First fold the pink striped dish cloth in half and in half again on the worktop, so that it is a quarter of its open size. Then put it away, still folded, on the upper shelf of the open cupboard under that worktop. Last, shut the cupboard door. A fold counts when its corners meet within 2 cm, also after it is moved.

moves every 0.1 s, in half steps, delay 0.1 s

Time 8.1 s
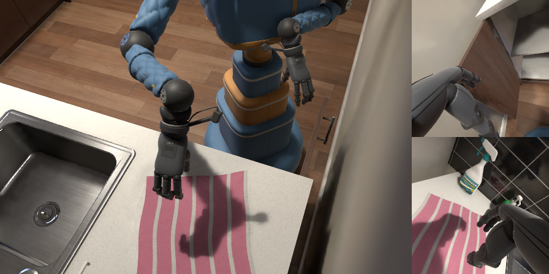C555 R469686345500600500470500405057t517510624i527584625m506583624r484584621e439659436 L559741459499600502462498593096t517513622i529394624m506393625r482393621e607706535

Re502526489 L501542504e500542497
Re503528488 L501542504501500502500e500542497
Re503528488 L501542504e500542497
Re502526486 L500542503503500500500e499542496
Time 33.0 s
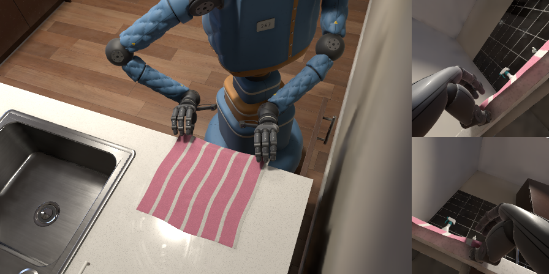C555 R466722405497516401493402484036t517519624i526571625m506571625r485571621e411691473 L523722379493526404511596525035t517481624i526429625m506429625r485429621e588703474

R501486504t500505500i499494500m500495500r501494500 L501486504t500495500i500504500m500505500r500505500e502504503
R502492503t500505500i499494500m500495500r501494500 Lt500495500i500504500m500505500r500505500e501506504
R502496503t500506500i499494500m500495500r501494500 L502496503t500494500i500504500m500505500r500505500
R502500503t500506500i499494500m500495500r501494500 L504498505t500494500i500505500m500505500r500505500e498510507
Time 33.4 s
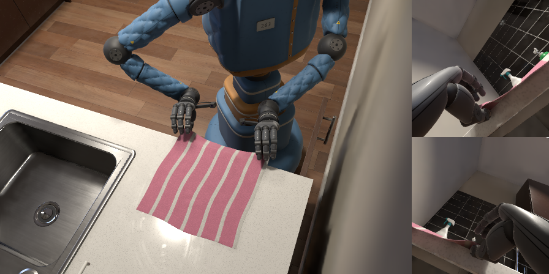C555 R466720405496516401493402484021t517526624i525563625m506564625r486563621e410689472 L523720380493526404511596525023t516476624i525435625m506436625r486436621e590705475

R502502506t500506500i499494500m500495500r501494500 L502500506t500494500i500505500m500505500r500505500e497512510
R502502506t500506500i499494500m500495500r501494500 L502502506t501493500i500505500m500505500r500505500e494510509
R501502504t500506500i499493500m500495500r501494500 L502502506t500494500i500505500m500505500r500505500e496508508
R502502503t500506500i499493500m500495500r501494499 L504504505t500494500i500505500m500506500r500505500e496508508
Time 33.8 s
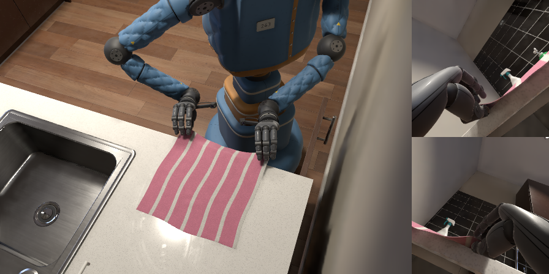C555 R466721406497516401493401484009t517532624i524556625m506558625r487557621e411690472 L524720380493526404511596525012t517470624i525440625m506442625r486441621e590706477

R502504503t500506500i499493499m500495500r501494499 L504504505t500494500i500505500m500506500r500506500e496510508
R501502504t500506500m500495500r500495500 L504502505t500494500i500505500m500506500r501506500e496508508
R502502506t500507500m500494500 L502502506t500494500i499506500m500506500r501506500e496506505
R502502506t500505498m500498499 L502502506t500493499i499506499r500505500
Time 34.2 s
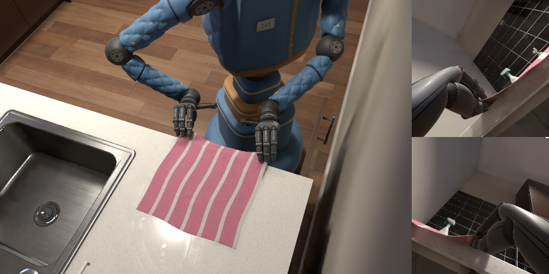C555 R467722406497516401493401484000t517536625i524551625m506553625r487549621e411691473 L524722381493526404511596525000t517463624i524446625m506448625r487448621e589709479

R502502503t501511497i499494498m500497498 L502500506t500491499i499506499
R502502503t502516495i499492497m500496498 L502500506t501491498m500504498
Rt502518495i499491497m500495498 Lt502487496i499507498m500505497
R501498504 L502500503t502483494i499509496m500506496
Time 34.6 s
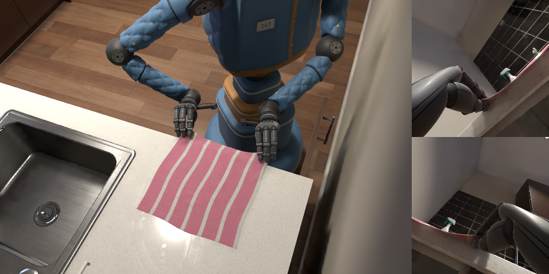C555 R467723407496516401493401484000t516537625i524551625m506550625r487548621e411692473 L524723381493526404511596525000t516462625i524449625m506450626r487453621e590709479

Li499509497
hold
Lm500507497
R501498502
hold
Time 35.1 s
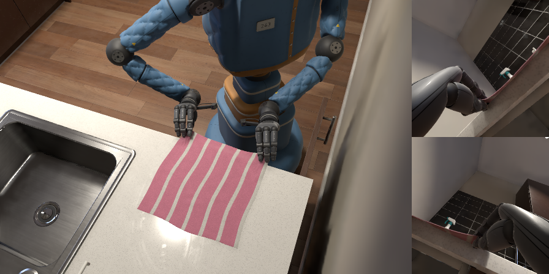C555 R467723407497516401493401484000t516538625i524551625m506550625r487548621e411692474 L524723381493526404511596525000t516461625i524449625m506450626r487453621e590709479

R499492498504500499500 L501492502502500499500
R500484493509498498500 L500484500503498498500
R498472484516494495500 L501472494508494497500
R497460472526492491500 L502462489514492495500
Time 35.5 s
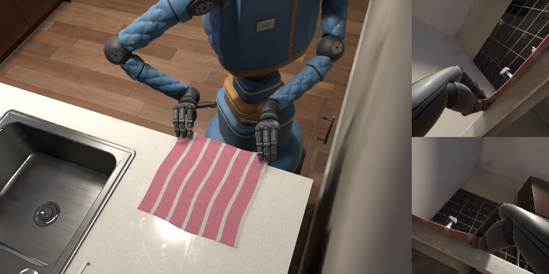C555 R467722405498521402492402479000t516538625i524551625m506550625r487548621e410690472 L524721381494528404512595527000t516461625i524449625m506450626r487453621e590709479

R496452465530490490500 L499454486516492495500
R496450465533488490500 L499452486516492495500e501480484
R496450465534488489500 L499450486518492494500e501468474
R498448464534490489500 L501450484518492494500e500460470
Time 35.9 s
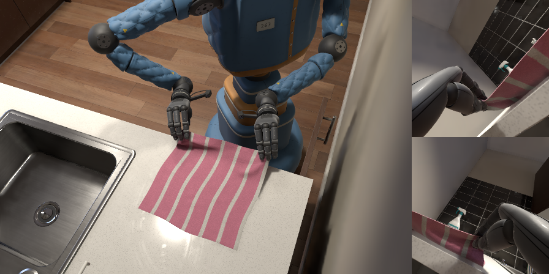C555 R466712397510546412487413453000t516538625i524551625m506550625r487548621e409659457 L524711377503542409514590541000t516461625i524449625m506450626r487453621e591705475

R498446464534488489500 L502448489516490495500e497456470
R499442466534488492500e552332483 L504444492516490495500e497452470
R503428468534486495500e544344529 L508432501512488496500e503448470
R508416474532484496500e533358570 L512418513508486497500e509440468
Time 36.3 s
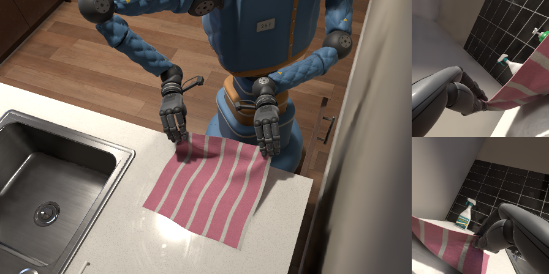C555 R466702390520564426487427433000t516538625i524551625m506550625r487548621e417632451 L525702374510551415514584552000t516461625i524449625m506450626r487453621e592698470

R510406480532484499500e526382598 L517410522506484498500e512436469
R514402482533482500500e517412610 L521406524504484499500e512424469
R517400482533480500500e511442602 L524402525503482500500e510416473
R517400482533480500500e510462580 L525402526503482500500e505412476
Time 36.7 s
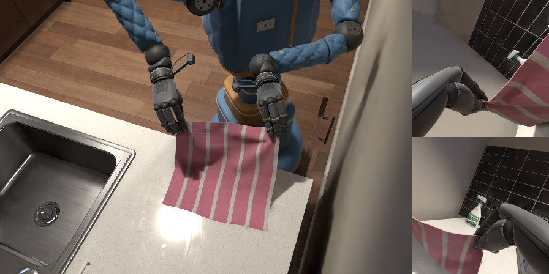C555 R469683385530579446495445417000t516538625i524551625m506549625r487548621e423605471 L529683379520554418508582556000t516461625i524449625m506450626r487453621e594683464

R517400482533478500500e517470550 L522404526503482500500e503404480
R518400481533478500500 L522404526503482500500e500406487
R520404483530480500500e543464500 L522404526503484500500e497404492
R519412486529480498500e544468485 L522410526503484498500e496398498
